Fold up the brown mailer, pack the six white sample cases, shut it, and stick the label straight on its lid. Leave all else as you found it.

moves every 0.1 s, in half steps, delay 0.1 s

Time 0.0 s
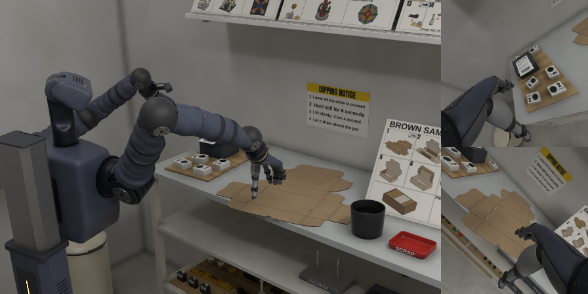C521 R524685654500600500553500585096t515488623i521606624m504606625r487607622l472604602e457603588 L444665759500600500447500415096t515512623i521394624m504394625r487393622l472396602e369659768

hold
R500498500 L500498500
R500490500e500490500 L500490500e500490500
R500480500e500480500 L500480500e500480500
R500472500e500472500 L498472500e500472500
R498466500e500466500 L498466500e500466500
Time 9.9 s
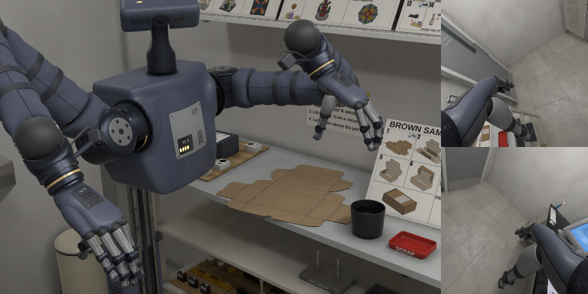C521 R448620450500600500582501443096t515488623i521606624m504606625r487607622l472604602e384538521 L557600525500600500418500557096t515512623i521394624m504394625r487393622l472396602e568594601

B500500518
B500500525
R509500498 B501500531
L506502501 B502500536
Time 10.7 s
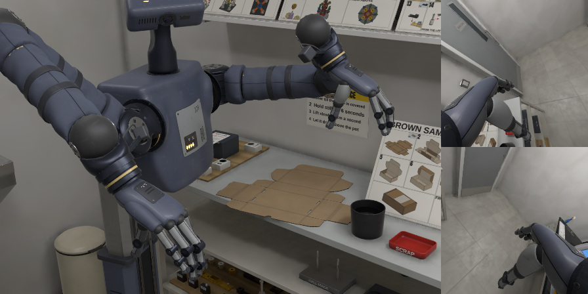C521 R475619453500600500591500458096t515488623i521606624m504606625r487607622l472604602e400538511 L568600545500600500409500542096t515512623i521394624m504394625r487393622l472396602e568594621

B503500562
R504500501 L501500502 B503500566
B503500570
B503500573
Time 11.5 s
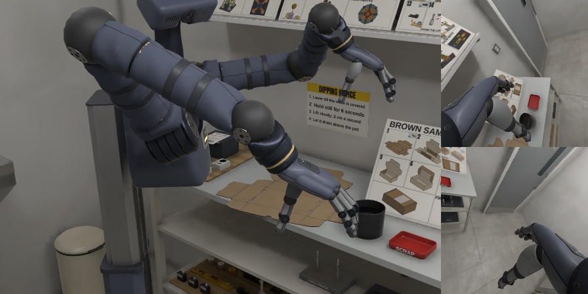C521 R538619476500600500600500499096t515488623i521606624m504606625r487607622l472604602e446538498 L584600599500600500400500501096t515512623i521394624m504394625r487393622l472396602e553594668

B504500583
R497498503 B504500583
B504500583
B504500583
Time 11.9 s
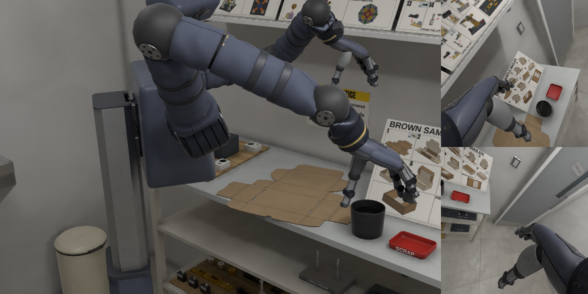C521 R569619502500600500597500524096t515488623i521606624m504606625r487607622l472604602e475538500 L583600632500600500403500476096t515512623i521394624m504394625r487393622l472396602e535594691

R500500500 B504500582
B504500580
B503500578
B503500575
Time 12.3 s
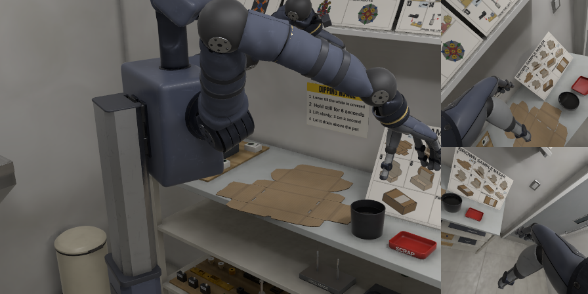C521 R592619534500600500588500548096t515488623i521606624m504606625r487607622l472604602e501538509 L573600664500600500412500452096t515512623i521394624m504394625r487393622l472396602e512594709

B504500572
B504500568
B503500564
B503500559
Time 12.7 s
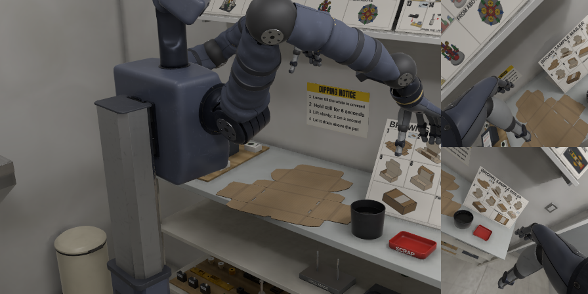C521 R605619567500600500575500566096t515488623i521606624m504606625r487607622l472604602e523538522 L558600690500600500425500434096t515512623i521394624m504394625r487393622l472396602e488594719

R499498498 B503500555
B502500550
R499500498 B502500544
B502500538
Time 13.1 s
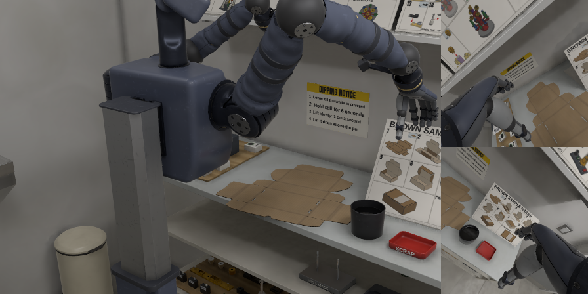C521 R611619594500600500563500578096t515488623i521606624m504606625r487607622l472604602e536538535 L543600707500600500437500422096t515512623i521394624m504394625r487393622l472396602e469594724

B502500532
R500500498 L502500499 B501500525
B501500519
B501500513
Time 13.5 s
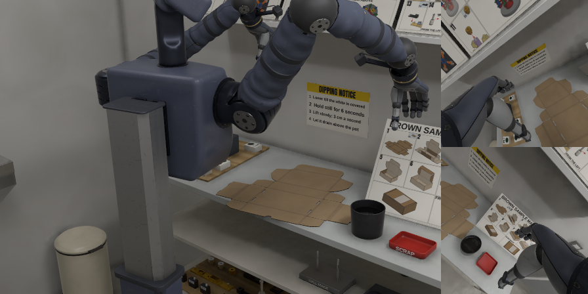C521 R611619610500600500554500584096t515488623i521606624m504606625r487607622l472604602e543538544 L532600715500600500446500416096t515512623i521394624m504394625r487393622l472396602e457594725

R499500496 L501498496 B501500507
hold
hold
hold
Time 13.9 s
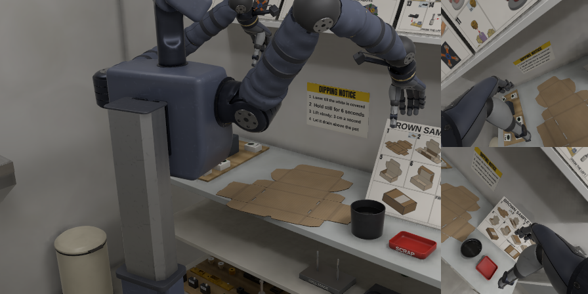C521 R611619613500600500552500585096t515488623i521606624m504606625r487607622l472604602e545538546 L530600717500600500448500415096t515512623i521394624m504394625r487393622l472396602e455594725

R500500502
R500500510502498499500
R501502523507494497500
R502502535512490494500e519512496
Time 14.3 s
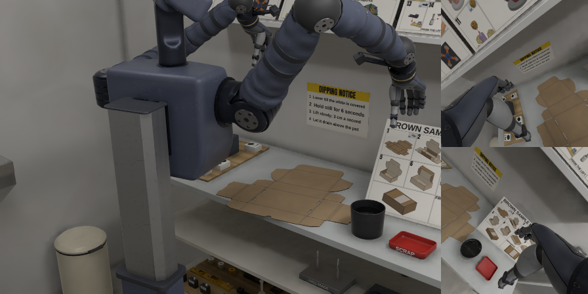C521 R611619614500600501552499586096t515488623i521606624m504606625r487607622l472604602e545538546 L530600717500600500448500415096t515512623i521394624m504394625r487393622l472396602e455594725

R504504546514488493500e525514500
R503504558519486490500e533520498
R502502570523484489500e541528493
R503500577526484486500e546536494
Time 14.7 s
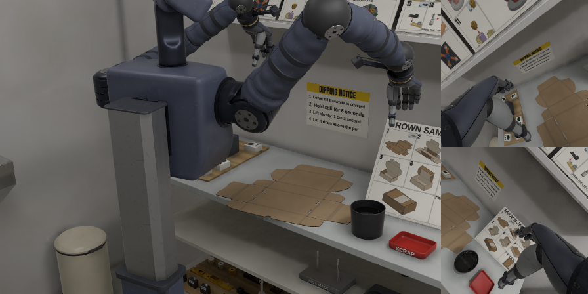C521 R612620625505599512543487589096t515488623i521606624m504606625r487607622l472604602e551541546 L530600717500600500448500415096t515512623i521394624m504394625r487393622l472396602e455594725

R503498583528486484500e550542495
R505496585528490484500e556550497
R505496583529494482500e558556497
R505498577527498482500
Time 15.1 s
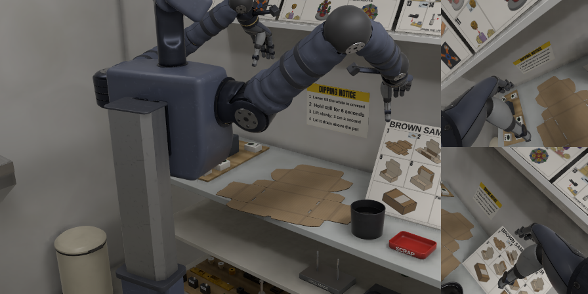C521 R613620644513594532531465588096t515488623i521606624m504606625r487607622l472604602e562550545 L530600717500600500448500415096t515512623i521394624m504394625r487393622l472396602e455594725

R506502571522504485500
R505508565519508488500e559580504 L498500500
R503516556512510491500e556590505
R497526547504512493500e552594506
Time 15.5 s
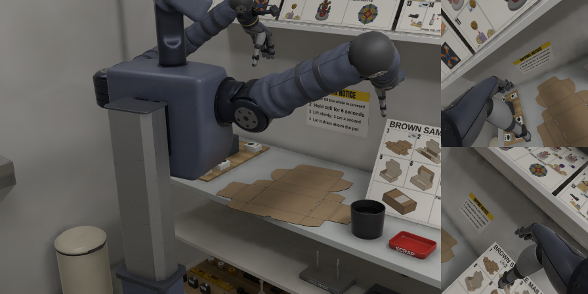C521 R614620660524585547528447580096t515488623i521606624m504606625r487607622l472604602e575565546 L530600717500600500448500415096t515512623i521394624m504394625r487393622l472396602e455594725

R491538537495512497500e548598513
R483548527485508503500e541604516
R473556518478502505500e533602518
R464560512474494506500e526598522
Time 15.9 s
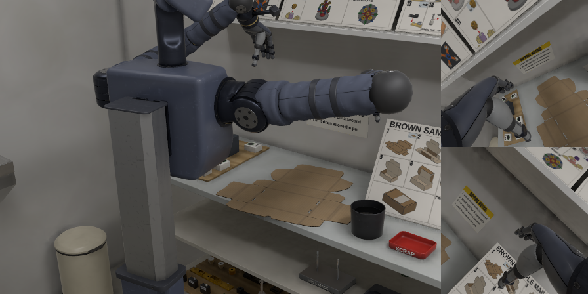C521 R613628668529586542534450580096t515488623i521606624m504606625r487607622l472604602e586586549 L530600717500600500448500415096t515512623i521394624m504394625r487393622l472396602e455594725

R457562508470486507500e518598527
R452560503469480509500e512598529
R447556500471472510500e504590526
R445552497473466510500e499582529
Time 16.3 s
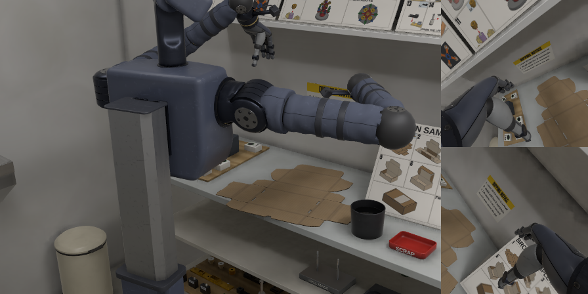C521 R603642670521595525528470591096t515488623i521606624m504606625r487607622l472604602e590608555 L530600717500600500448500415096t515512623i521394624m504394625r487393622l472396602e455594725

R443544497477460509500e495578530
R442536495482456508500e491574529
R444530495486454509500e489568528
R446524495490454508500e487562530
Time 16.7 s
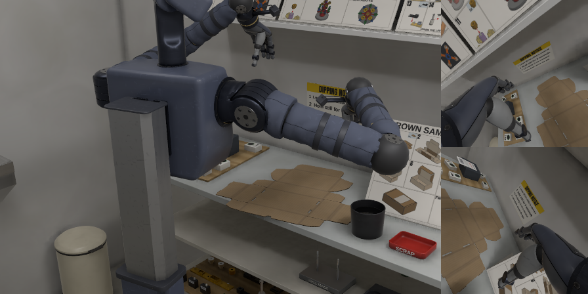C521 R590652668509599512501488599096t515488623i521606624m504606625r487607622l472604602e589626561 L530600717500600500448500415096t515512623i521394624m504394625r487393622l472396602e455594725

R448518496496456507500e484558525
R450514494500456508500e484552525
R456510496502458509500e484546523
R460506497504464507500e484538523
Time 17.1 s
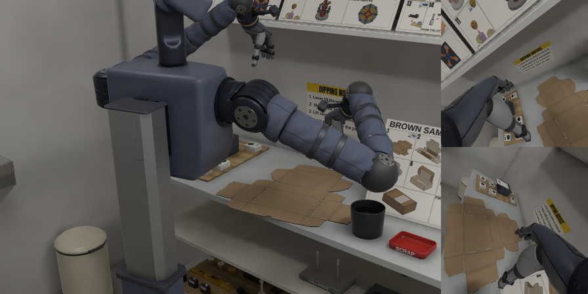C521 R578657667499600509467491594096t515488623i521606624m504606625r487607622l472604602e585638567 L530600717500600500448500415096t515512623i521394624m504394625r487393622l472396602e455594725

R466502496505468505500e485532519
R472502496505472505500e488526516
R478500497505478503500e489522512
R484500498505486503500e492516508
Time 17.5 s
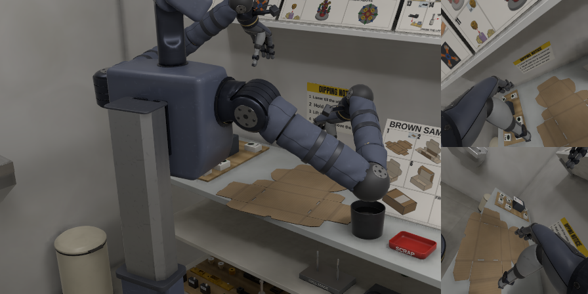C521 R570657666492599512445486582096t515488623i521606624m504606625r487607622l472604602e582646571 L530600717500600500448500415096t515512623i521394624m504394625r487393622l472396602e455594725

R490500498503492503500e495510503
R496500499
hold
R500498500500500500500
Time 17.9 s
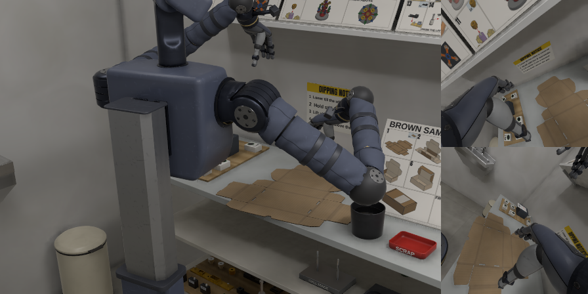C521 R568657666489598514439483578096t515488623i521606624m504606625r487607622l472604602e581648572 L530600717500600500448500415096t515512623i521394624m504394625r487393622l472396602e455594725

hold
R500500500
Lm500503500
Li498500500m500520498r500513502l500503502
Li496500500m500547483r500540494l502524507
Li495500500m502555459r502561468l506556494
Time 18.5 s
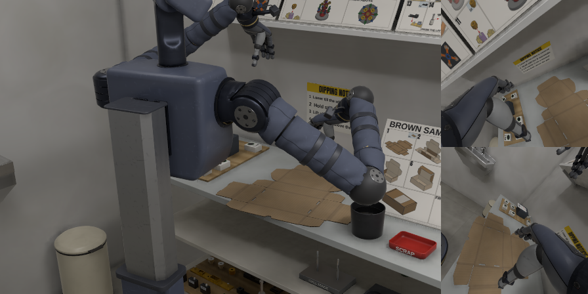C521 R568657666489598514439482577096t515488623i521606624m504606625r487607622l472604602e581648572 L530600717500600500448500415096t515512623i521394624m504401625r488396622l472396603e455594725

Lm502538455r503550450l507560465
Li498500500m502514468r502523457l504536454
Ll501509466
Lr500500494
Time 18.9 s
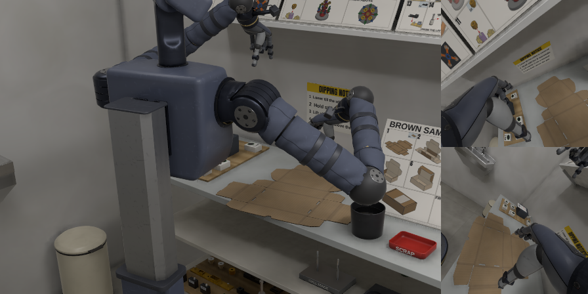C521 R568657666489598514439482578096t515488623i521606624m504606625r487607622l472604602e581648572 L530600717500600500448500415072t515512623i516396624m506456578r490460576l479462574e455594725

Lr500500498
Rm500497500 Lr500500498l501500498
Ri498500500m500480498r500487501l500497502 Lr500500498
Ri496500500m500453483r500460494l502476507 Lr500500498l501499499
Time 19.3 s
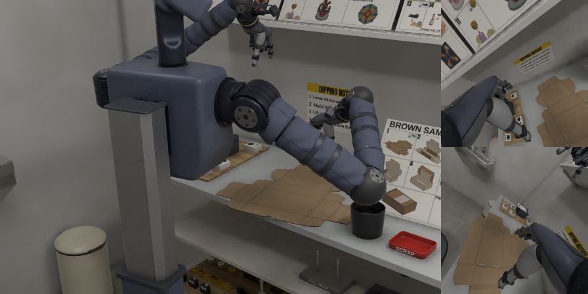C521 R568657666489598514439482578096t515488623i521606624m504606625r487607622l472604602e581648572 L530600717500600500448500415072t515512623i515394624m506456575r490460569l478462561e455594725

Ri495500500m502445459r502439468l506444494 Lr500500498
Rm503462455r503450451l507440465
Ri498500500m502486468r502477458l504464454
Rr501496479l501492468
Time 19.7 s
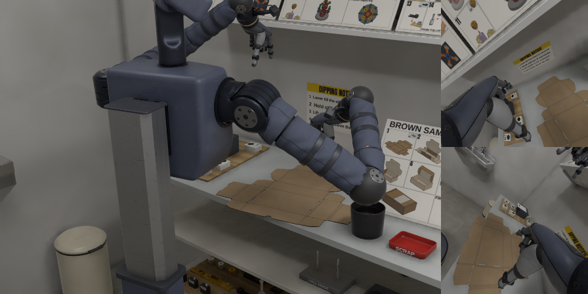C521 R568657666489598514439482578072t515488623i516605624m506546587r489544591l477547595e581648572 L530600717500600500448500415072t515512623i515394624m506456575r490460567l479461560e455594725

Rl500501486
Rr500500494 L500502502t500498500i500501500
R496510509499494498500l501500497 L489538510500520498500t500490502i500509502e456514521
R491526521495488495500 L477590521501548496500t500487501i500512501e398536542
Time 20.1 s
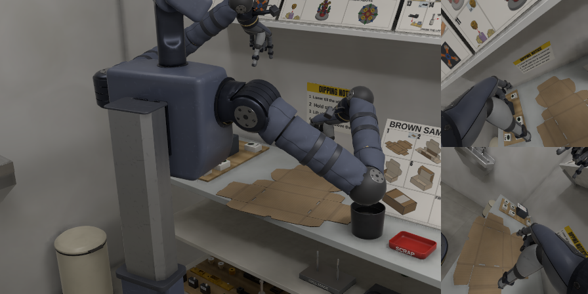C521 R568657666489598514439482578072t515488623i515606624m506544575r490540569l478539561e581648572 L530600717500600500448500415071t515512623i515395624m506456575r490460567l479461560e455594725

R487536528493486494500 L466624533501564496500t500487499i500515496e378570539
R487538530494486492500 L461630536499570496500t500489494i500512492e386604523
R489538528496484493500 L462630530499570496500t500489487i501513483e394610506
R494536525495484495500 L467630527501570496500t501488489i500507494
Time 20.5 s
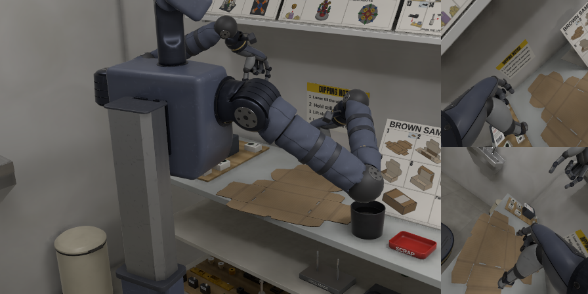C521 R565665671492599509431488572072t515488623i515606624m506544574r490540566l479539560e581650579 L524623723503600500417502445046t515495623i516413621m506456574r490460567l479461560e432608732

R495536523495486495500 L469628526501568494500t500487498i500510498m500500498r500499498l500500498
R492538525494486492500 L469628528501568494500t500499496i500501496m500501500r500500499l500501500
R488540526494486492500 L468626532501564496500t500495496i501505497m500500499r500500499l500500499
R485544527495488495500 L472622532499558496500t501485492i502513495m500500497r500500497l500500498
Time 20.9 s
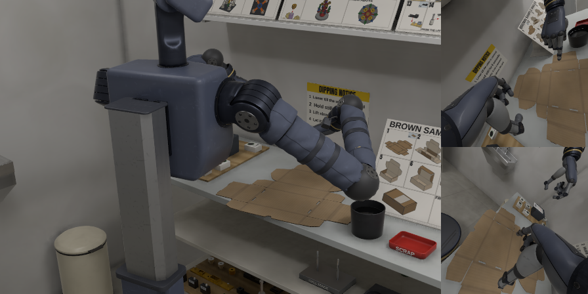C521 R564673676496600504423495563072t515488623i515606624m506544574r490540566l479539560e580653588 L517651728506600500400506494026t516482614i516425612m506456573r490460566l479461559e414626729

R484552525497490495500 L481616526499550496500t500502496i500497498m500500501r500499500l500500501
R480562524499492498500 L491608521501538496500t500505498i499496498m500500502r500500501
R474572523499494498500 L501600515503526497500t500510499i499490499
R470580522 L507592512502514499500
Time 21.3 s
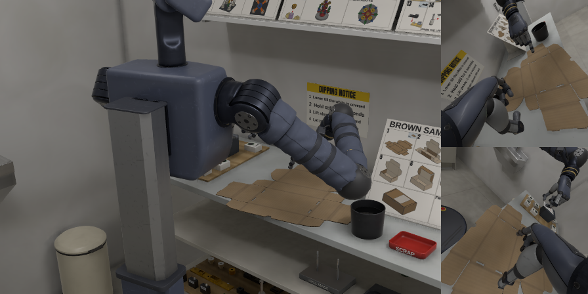C521 R560685682499600500418499557072t515488623i515606624m506544574r490540566l479539560e577656595 L513677734508600497405508531024t516480607i516425608m506457574r490460565l478461559e412636724

R466584523 L512588511t500502500
R464588522 L514586509e528526486
R474562514 L511558507
R490524506 L503522503
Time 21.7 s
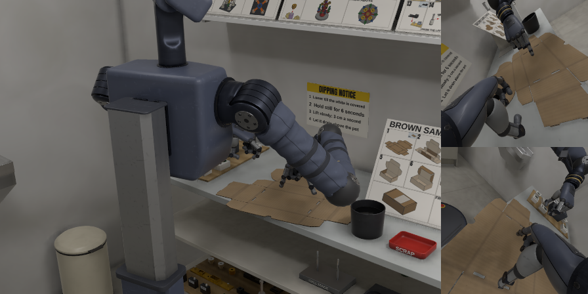C521 R553704687500600499417501556072t515488623i515606624m506544574r490540566l479539560e570663598 L515697737508600497407509537030t516484607i516421607m506456575r490460566l478461560e418644721

R498502500
hold
hold
hold
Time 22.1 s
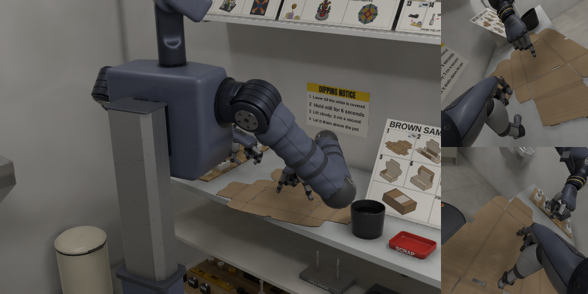C521 R551707687500600500417500556072t515488623i515606624m506544574r490540566l479539560e569664599 L515700737508600497407508537031t516484607i516421607m506456575r490460566l478461560e418645720

R502502500
R500506500
R498508500
R498510500
